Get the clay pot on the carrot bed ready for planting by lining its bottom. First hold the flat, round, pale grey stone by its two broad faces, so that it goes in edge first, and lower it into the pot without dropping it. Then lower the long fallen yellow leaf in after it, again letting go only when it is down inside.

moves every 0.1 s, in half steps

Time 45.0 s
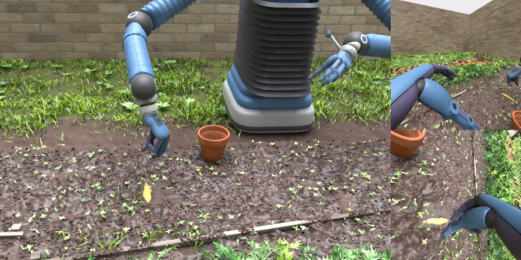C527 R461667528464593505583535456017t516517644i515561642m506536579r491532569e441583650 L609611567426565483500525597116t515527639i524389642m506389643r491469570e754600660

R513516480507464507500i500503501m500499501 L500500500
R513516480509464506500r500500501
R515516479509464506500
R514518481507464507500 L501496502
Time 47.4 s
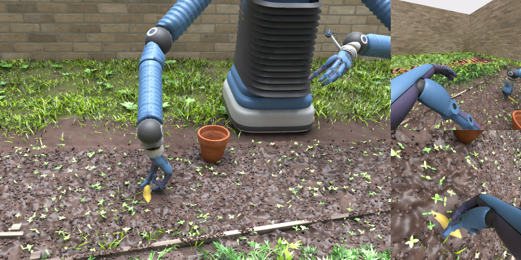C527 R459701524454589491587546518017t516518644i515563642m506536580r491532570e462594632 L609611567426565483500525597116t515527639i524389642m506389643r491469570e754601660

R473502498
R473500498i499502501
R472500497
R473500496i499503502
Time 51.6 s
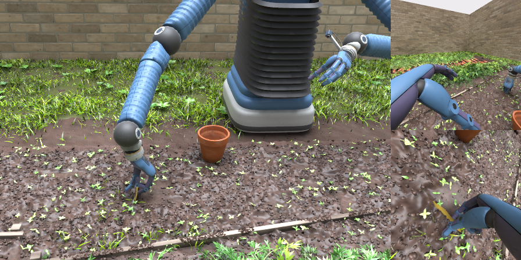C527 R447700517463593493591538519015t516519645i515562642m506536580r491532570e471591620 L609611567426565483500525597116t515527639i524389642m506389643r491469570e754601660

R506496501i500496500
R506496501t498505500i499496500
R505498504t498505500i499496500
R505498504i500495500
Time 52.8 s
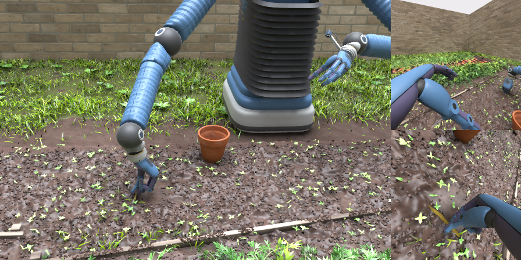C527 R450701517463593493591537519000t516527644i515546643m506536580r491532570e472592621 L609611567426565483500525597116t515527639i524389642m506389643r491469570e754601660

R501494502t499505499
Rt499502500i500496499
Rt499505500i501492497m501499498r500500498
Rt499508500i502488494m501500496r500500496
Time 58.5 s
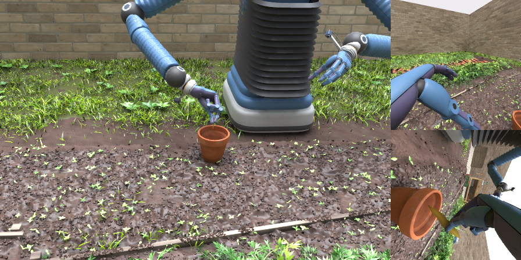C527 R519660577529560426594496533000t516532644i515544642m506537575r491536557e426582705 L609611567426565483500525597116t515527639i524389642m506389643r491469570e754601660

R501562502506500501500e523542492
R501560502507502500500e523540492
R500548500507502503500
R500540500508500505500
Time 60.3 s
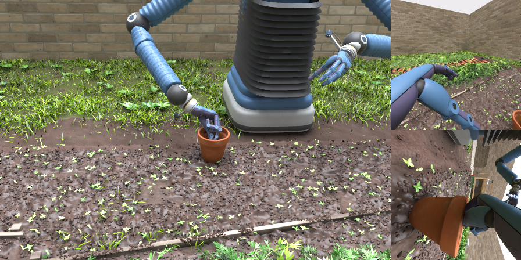C527 R519681577526569433595495532000t517531644i515546643m506538576r491536557e432592700 L609611567426565483500525597116t515527639i524389642m506389643r491469570e754601660

Rt499498500
Rt499495500i500504499
Rt498490500i500512499m500499501r500497505
Rt498489500i500514499r500498506
Rt499494500i500508500m500499501r500498506
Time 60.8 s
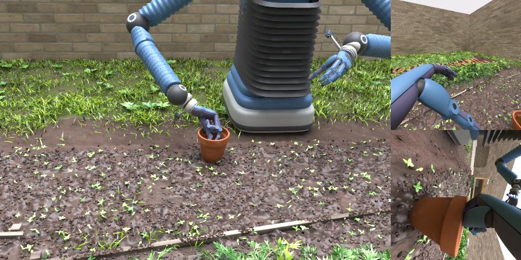C527 R519681577526569433595495532007t516524644i515556641m506536577r491534561e432592700 L609611567426565483500525597116t515527639i524389642m506389643r491469570e754601660

Rt499499500m500499502r500499507
Rt499502500r500498506
R500494500t499503500i500499501r500498505
Rt499503500m501499502r500499503
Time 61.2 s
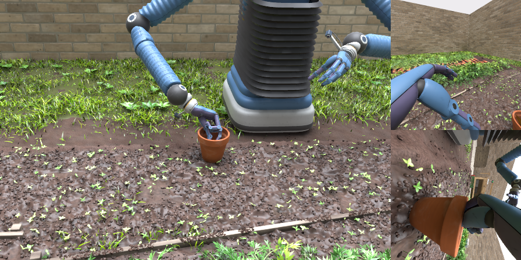C527 R519681577526569433595495532008t516524644i515558642m506535578r491532569e432592700 L609611567426565483500525597116t515527639i524389642m506389643r491469570e754601660

R501492502
R500488504
R497480507t498501499m500500502
R495470510
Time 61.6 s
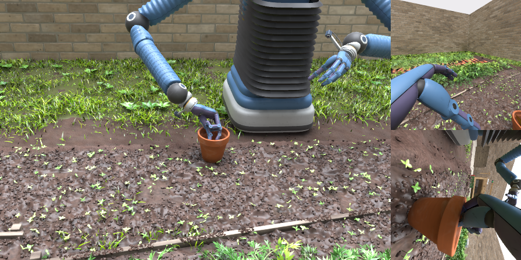C527 R519679578526569433595495532006t517525644i515558643m507535579r491532570e431590700 L609611567426565483500525597116t515527639i524389642m506389643r491469570e754601660

R495462515t499500499e482470502
R495458515t499499499e479464501
R494452516t499496499i500501500e479462504
R490438518497500499500t499492499i500505500m499500502e476454511
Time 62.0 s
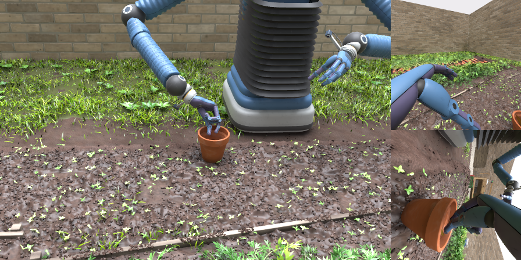C527 R518671581526569433595495532004t517528644i515558643m506535580r491532570e426582701 L609611567426565483500525597116t515527639i524389642m506389643r491469570e754601660

R489424519494500499500t499489499i500508500e472442516
R484412520493500497500t499486498i500510499e469432518
R478412521493500497500t499485498i499511499e471430521
R475422521493498497500i499508500e476436522
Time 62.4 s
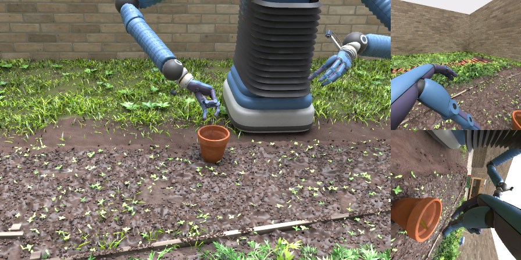C527 R514654585527566430595495532019t517518644i515569642m505535581r491532570e419566705 L609611567426565483500525597116t515527639i524389642m506389643r491469570e754601660

R474428514492500498500e479434518
R471436514494500499500e486454530
R468444513494500499500e499490550
R466446514494500499500t498495499m500500499e512524571
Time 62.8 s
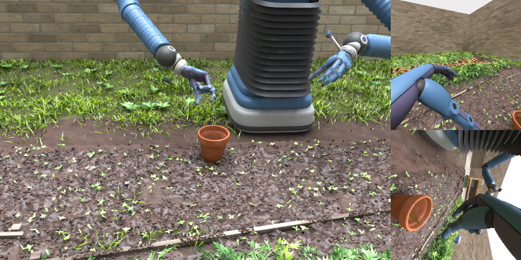C527 R508641588528563428594495533025t517514644i515573642m505535582r491532570e416556712 L609611567426565483500525597116t515527639i524389642m506389643r491469570e754601660

R455444515494500499500m501499499e522544586
R441440516493500497500e524540587
R439444515492500498500t499497500e520524573
R448456512e515514550
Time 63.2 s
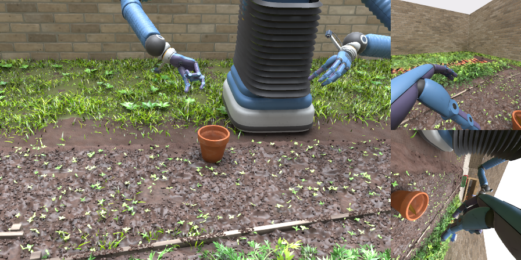C527 R497629591529559425594496533028t516511644i515573642m506534581r491532570e421563730 L609611567426565483500525597116t515527639i524389642m506389643r491469570e754601660

R465472505497500499500t499498500e509510525
R485488502e503504508
Re500502500
hold
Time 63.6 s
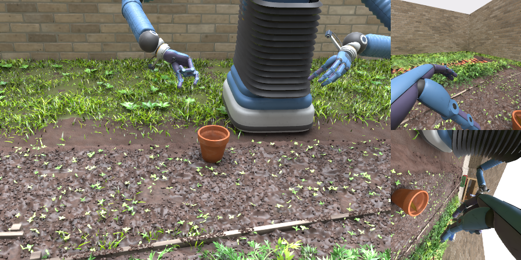C527 R492626592529558424594496533029t516509644i515573642m506534581r491532570e422564734 L609611567426565483500525597116t515527639i524389642m506389643r491469570e754601660

R500494500
hold
hold
hold
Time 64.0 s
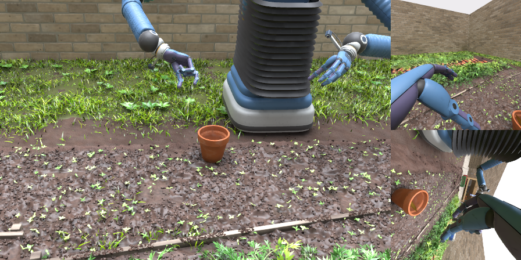C527 R492626591529558424594496533029t516509644i515573642m506534581r491532570e422564734 L609611567426565483500525597116t515527639i524389642m506389643r491469570e754601660

R501496502
hold
hold
hold
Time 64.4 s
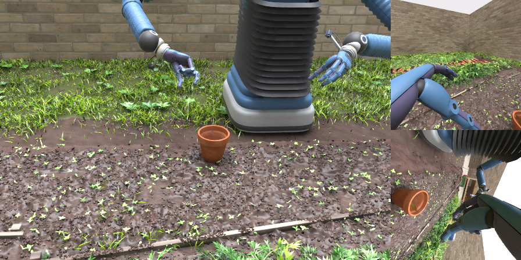C527 R492626592529558424594496533029t516509644i515573642m506534581r491532570e422564734 L609611567426565483500525597116t515527639i524389642m506389643r491469570e754601660

done
